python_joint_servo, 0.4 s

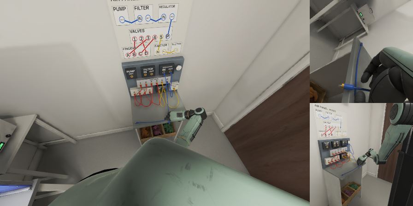R joints 104 28 66 55 -109 -125, 129 -530 828, 39 -23 -89, 85 46 25, 11, tips 22 35 129, 24 77 131, 8 53 89, -13 48 80. Torso joints 652. Base. Head -65 52. Camera 61 -69 1625, 26 -56 -79, -91 -42 0
arm.servo_j([1.816, 0.485, 1.152, 0.963, -1.899, -2.189])
arm.gripper.move(0.011)
arm.move_thumb(0.022, 0.035, 0.129)
arm.move_index(0.024, 0.077, 0.131)
arm.move_middle(0.008, 0.053, 0.089)
arm.move_ring(-0.013, 0.048, 0.080)
torso.move(0.652)
base.move(0.000, 0.000, 0.000)
head.move(-1.142, 0.907)

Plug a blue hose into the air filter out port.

arm.servo_j([1.805, 0.476, 1.128, 0.957, -1.868, -2.226])
head.move(-1.141, 0.907)
